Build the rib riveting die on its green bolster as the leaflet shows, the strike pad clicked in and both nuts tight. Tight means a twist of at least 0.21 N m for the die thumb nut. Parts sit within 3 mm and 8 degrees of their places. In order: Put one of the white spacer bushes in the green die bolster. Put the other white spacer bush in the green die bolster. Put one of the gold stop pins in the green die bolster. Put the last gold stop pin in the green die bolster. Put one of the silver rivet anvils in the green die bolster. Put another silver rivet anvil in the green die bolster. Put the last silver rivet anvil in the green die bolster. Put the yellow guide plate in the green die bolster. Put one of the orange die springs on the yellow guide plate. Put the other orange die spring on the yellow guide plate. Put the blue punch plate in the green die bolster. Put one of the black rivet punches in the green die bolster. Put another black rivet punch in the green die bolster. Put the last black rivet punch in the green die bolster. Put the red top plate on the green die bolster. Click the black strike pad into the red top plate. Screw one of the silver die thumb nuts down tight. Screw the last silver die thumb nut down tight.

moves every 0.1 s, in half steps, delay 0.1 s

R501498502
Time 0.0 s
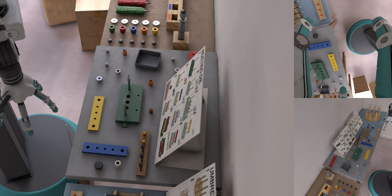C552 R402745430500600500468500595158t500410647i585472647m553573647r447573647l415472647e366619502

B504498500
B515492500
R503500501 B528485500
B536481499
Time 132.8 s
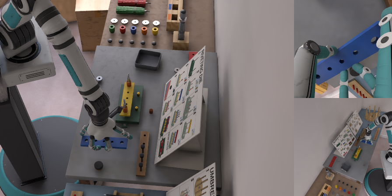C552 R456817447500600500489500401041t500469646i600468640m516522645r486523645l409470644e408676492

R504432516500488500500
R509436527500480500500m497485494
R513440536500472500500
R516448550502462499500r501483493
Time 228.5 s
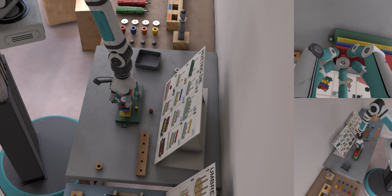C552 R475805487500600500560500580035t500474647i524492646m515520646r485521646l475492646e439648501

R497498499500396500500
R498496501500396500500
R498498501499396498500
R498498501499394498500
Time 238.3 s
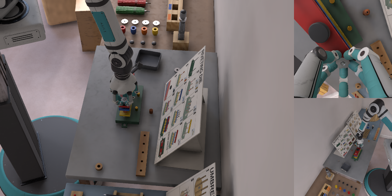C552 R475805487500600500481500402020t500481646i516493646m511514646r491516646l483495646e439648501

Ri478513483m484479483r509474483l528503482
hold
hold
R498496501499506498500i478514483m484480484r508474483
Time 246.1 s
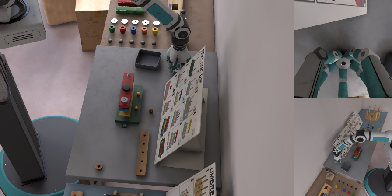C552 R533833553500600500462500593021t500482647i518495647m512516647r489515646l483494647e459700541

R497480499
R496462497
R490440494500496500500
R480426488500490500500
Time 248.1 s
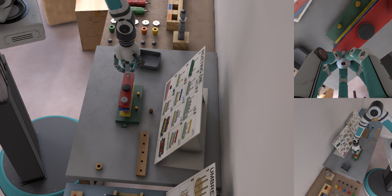C552 R478799522500600500404500529021t500483646i518495647m512517647r490515646l483495647e439642524

hold
hold
R499500498
R502504499
R502508499
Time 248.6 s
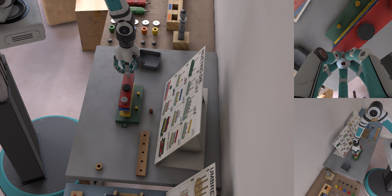C552 R478799522500600500404500529021t500483646i518495647m512517647r490515646l483495647e440642524

R499510498
R497512499
R497512499i476507485m484479485r511483489l522511485
R497512499
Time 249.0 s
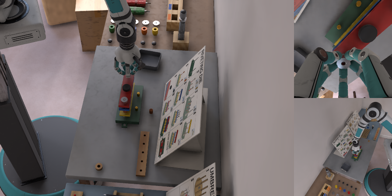C552 R478802522500600500404500529021t500483646i518495647m512517647r490515646l483495647e441644524

R497512499
hold
hold
hold
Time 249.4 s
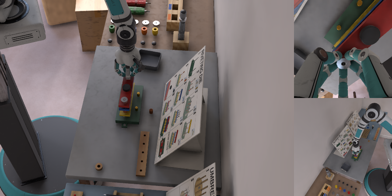C552 R478804522500600500404500529021t500483646i517495646m511517647r489516647l483496647e442646524

R497500499500542500500
R497500499500586500500
R497500499500604500500
R496500500500604500500
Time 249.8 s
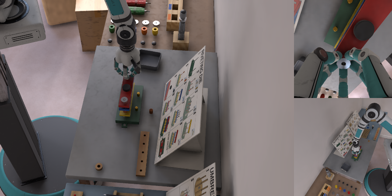C552 R478804522500600500424500565021t500483646i517495646m511517647r489516647l483496647e442646524

R496500500500604500500
R496500502500604500500
R496500502500604500500
R496500502500604500500m484479483
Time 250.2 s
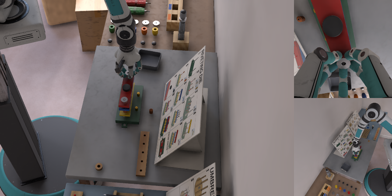C552 R478804522500600500491500600021t500483646i517495646m511517647r489516647l483496647e442646523

R496500502500604500500
R496500502500604500500
R496500502500604500500
R498500501500604500500
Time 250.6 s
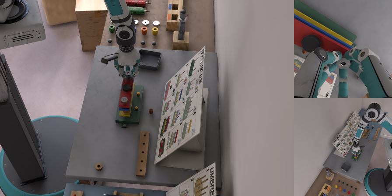C552 R478804522500600500563500578021t500483646i517495646m511517647r489516647l483496647e442646524

R498500501500606500500
R498498501500606500500
R498498501500604500500t499515491i477508484r511484489l523511484
R500500500500604500500
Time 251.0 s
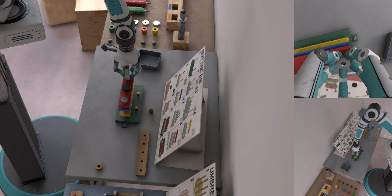C552 R477804522500600500599500511021t500483646i517495646m511517647r489516647l483496647e442646524

R500498500500604500500
R500498500500604500500
R500498500500604500500
R499498498499604498500
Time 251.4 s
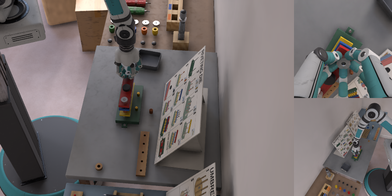C552 R477804522499600500578500438021t500483646i517496646m511517647r489516647l483496647e442646524

R499498498499604498500
R499498498502604499500
R498498496502604499500
R498498496500606500500
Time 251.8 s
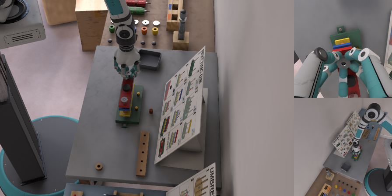C552 R478804522500600500513500401021t500483646i517495646m511517647r489516647l483496647e442646524

R498498496500604500500
R496498497500604500500
R496498497500604500500
R496498497500604500500
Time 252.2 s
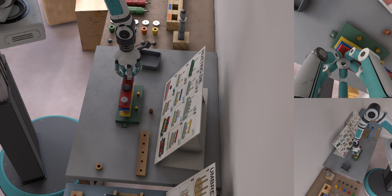C552 R478804522500600500439500421021t500483646i517495646m511517646r489516647l483496647e442646524

R496498497500604500500
R496498497500594500500t499511494i483506490m488484489r507488493l517508489
R495498498500558500500t500503498i495502497m496495497r502496498l505503497
R495498498t500499500i501500500m500501500r500501500l499500500
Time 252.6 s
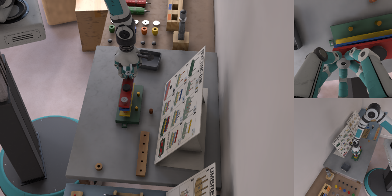C552 R478804522500600500402501479022t500483646i517495646m511517647r489516647l482496647e442646524

hold
Rt500500499m500501500r500501500
Rt500500499i500500499l500500499
Rt500498499i503499499m502502499r498503499l497500499
Rt500494500i506498500m504504500r497504500l494498499
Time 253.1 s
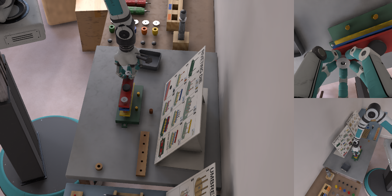C552 R478804522500600500402500482026t500480646i520494646m512519647r488517647l480494647e442646524

Rt500494500m503503500r497503500l494498499
Ri503499500m502501500l497498500
Rt500499500i500499500
Rm500499500
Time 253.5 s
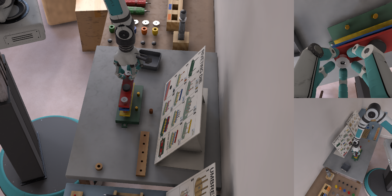C552 R477804522500600500402500482035t500474646i524492646m515521647r485521647l475492647e442646524

Rt500501500l501500500
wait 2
R499498498500458500500
R499498498500414500500
R497498499500396500500
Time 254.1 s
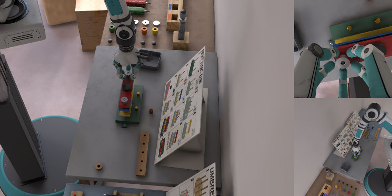C552 R478804522500600500412500453035t500475646i524492646m515520647r485521647l476492646e442646524

R498500501500396500500
R498500501500396500500
R499498498500396500500
R499498498500396500500
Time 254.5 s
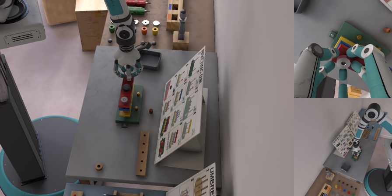C552 R478804522500600500470500405035t500475646i524492646m515520647r485521647l476492646e442646524

R497498499500396500500
R497498499500396500500
R499498498500394500500
R499498498500394500500
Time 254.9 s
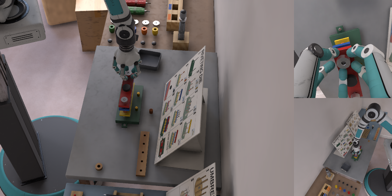C552 R478804522500600500546500411035t500475646i524492646m515520647r485521647l476492646e442646524

R497498499500396500500
R497498499500396500500
R498500501500396500500
R500500500500396500500
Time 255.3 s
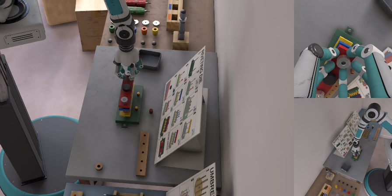C552 R478804522500600500595500469035t500475646i524492646m515520647r485521647l476492646e442646524

R499498498500396500500
R497498499500396500500
R497498499500396500500
R497498499500394500500
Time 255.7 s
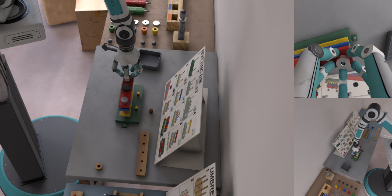C552 R478804522500600500590500545035t500475646i524492646m515520647r485521647l476492646e442646524

R499498498500394500500
R497500499500396500500
R498500501500396500500
R498498501500396500500
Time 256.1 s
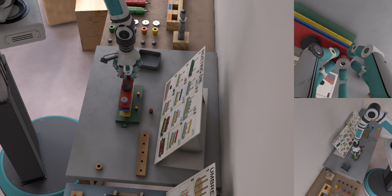C552 R477804522500600500541500591035t500475646i524492646m515520647r485521647l476492646e442646524

R499498498500396500500
R499498498500396500500
R497498499500394500500
R497498499500394500500
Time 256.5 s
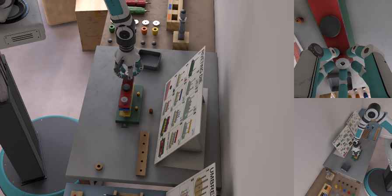C552 R478804522500600500465500594035t500475646i524492646m515520647r485521647l476492646e442646524

R499498498500396500500t500502500i498501500m498498500r502497500l503501500
R500498500499396498500t500504500i496502500m497496500r503496500l504501500
R498500501502406499500t500504500i496502500m497496500r503496500l504501500
R497500499500444500500t500504500i495501500m497496500r503495500l505501500
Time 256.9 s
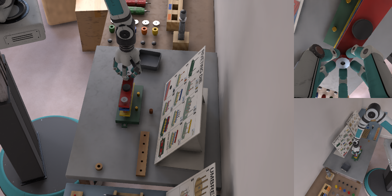C552 R478804522500600500407500535027t500478646i521493647m513518647r488517647l479493647e442646524

R499498498500490500500t500504500i495501500m497496500r503495500l505501500
R497498499500544500500t500504500i500499500m497496500r501499500l502501500
R497498499500586500500t500502499i496501498m498497498r503497498l503501498
R497500499500602500500t500507496i488504494m493491494r508489493l512503494
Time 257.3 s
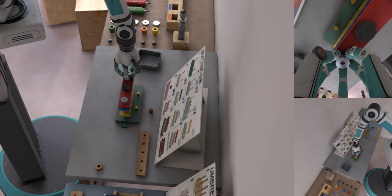C552 R478804522500600500418500557023t500480647i520493647m511515648r489516648l480494647e442646524

R499500498500604500500t500513492i480507488m488485488r512482487l520505488
R499498498500606500500t500516491i478508486m486482486r514480485l523506486
R499498498500606500500m486483486l523505486
R497496499499604498500i479507487
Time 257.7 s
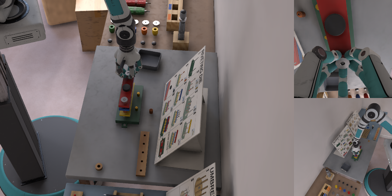C552 R478805522500600500482500598020t500481646i518495646m511514646r489514647l482495646e443646524

R497496499500604500500l522504487
R497496499500604500500
R496496497500604500500
R496496497500604500500
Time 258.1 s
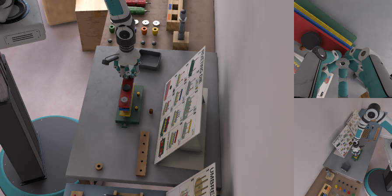C552 R478805522500600500556500583020t500481646i518495646m511514646r489514647l482495646e443646524

R496496497500606500500i479506488m485484487l523503487
R496496497500606500500
R496496497500604500500
R496496497501604502500
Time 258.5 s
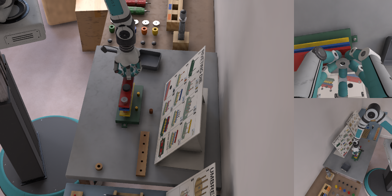C552 R478805522500600500598500520020t500481646i518495646m511514646r489514647l482495646e443646524

R496496500500606500500
R496496500500606500500
R496496500500604500500
R496496500500604500500
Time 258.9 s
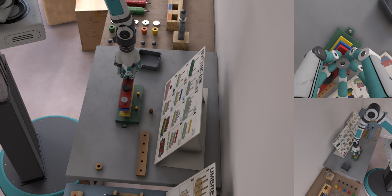C552 R478805522500600500588500453020t500481646i518495646m511514646r489514647l482495646e443646524

R496496500500604500500
R496496500500604500500i479505487m485484487l523502486
R496496500500604500500
R496496500500606500500
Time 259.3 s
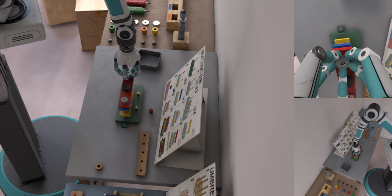C552 R478805522500600500521500402020t500481646i518495646m511514646r489514646l482495646e443646524

R496496500500606500500
R496496502500604500500
R496496502500604500500
R498496501500604500500
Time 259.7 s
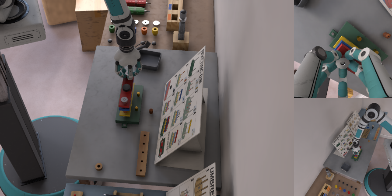C552 R478805522500600500454500411020t500481646i518495646m511514646r489514646l482494646e443646524

R498496501500604500500
R498496501500606500500
R498496501499592498500t500510495i485503492m489490492r509488492l516502492
R498496501499552498500t500502499i496501499m497498499r502497499l504500499
